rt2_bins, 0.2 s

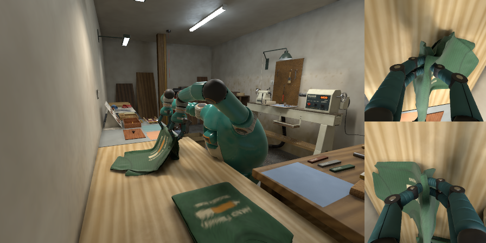R 395 -208 170, 17 -1 -98, -98 0 -17, 4, tips 0 -11 145, 12 10 146, -12 11 146. L 397 44 172, 18 -1 -98, 98 1 18, 3, tips 0 14 145, 12 -5 147, -12 -7 146. Base. Camera 712 940 474, -36 -91 -21, -93 37 0

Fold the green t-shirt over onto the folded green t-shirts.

0 131 131 140 128 123 126 255 128 128 128 128 128 128 128 128 128 131 131 140 129 122 128 255 128 128 128 128 128 128 128 128 128 128 128 128
